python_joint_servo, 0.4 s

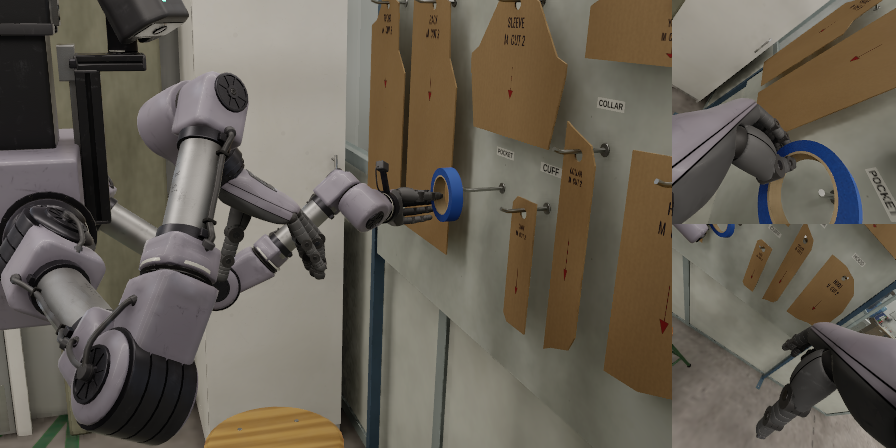R joints 56 73 130 -90 115 -137, 312 -324 1280, 0 0 -100, 100 0 0, 96, tips 15 -12 123, 26 105 124, 5 106 125, -16 106 122, -40 102 103. L joints 48 -13 83 125 61 -45, 782 191 1219, 100 0 0, 0 -96 27, 10, tips 15 -34 124, 21 -58 125, 5 -59 125, -11 -53 122, -30 -54 109. Torso joints 468. Base. Camera 133 -1184 1597, 29 92 -28, 96 -30 1
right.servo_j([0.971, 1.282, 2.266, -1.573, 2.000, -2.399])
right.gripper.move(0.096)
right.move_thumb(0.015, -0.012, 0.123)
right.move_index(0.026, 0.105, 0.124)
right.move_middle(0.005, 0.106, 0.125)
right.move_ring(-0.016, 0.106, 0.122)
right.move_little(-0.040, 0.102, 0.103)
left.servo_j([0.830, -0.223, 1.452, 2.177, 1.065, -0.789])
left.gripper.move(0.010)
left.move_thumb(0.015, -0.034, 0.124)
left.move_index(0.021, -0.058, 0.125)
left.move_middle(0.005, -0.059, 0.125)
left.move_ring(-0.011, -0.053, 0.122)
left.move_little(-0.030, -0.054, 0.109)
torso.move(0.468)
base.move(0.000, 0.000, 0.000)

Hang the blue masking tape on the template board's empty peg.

left.servo_j([1.013, -0.192, 1.079, 2.104, 0.989, -0.577])
left.gripper.move(0.000)
left.move_thumb(0.018, -0.060, 0.113)
left.move_index(0.020, -0.041, 0.118)
left.move_middle(0.005, -0.052, 0.121)
left.move_ring(-0.011, -0.049, 0.120)
